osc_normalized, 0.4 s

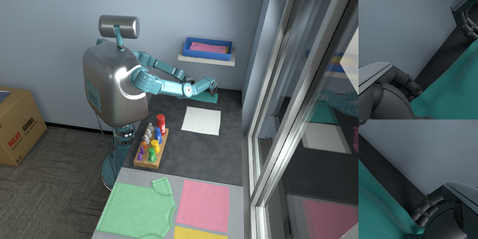R 710 -178 17, 16 -9 -98, 88 46 10, 23, tips 14 29 124, 21 67 125, 5 67 125. L 615 -24 18, 12 -11 -99, -96 -27 -8, 30, tips 16 -24 125, 21 -68 125, 4 -69 125. Base. Camera -512 -1213 1193, 48 56 -68, 77 -63 2

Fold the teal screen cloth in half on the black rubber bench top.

[-0.010, 0.023, -0.001, 0.000, 0.000, 0.000, 0.49, 0.000, 0.000, 0.000, 0.000, 0.000, 0.000, 0.000, 0.000, 0.000, 0.026, 0.043, -0.003, 0.000, 0.000, 0.000, 0.41, -0.003, 0.000, -0.006, 0.000, 0.000, 0.000, 0.000, 0.000, 0.000, 0.000, 0.000, 0.000]
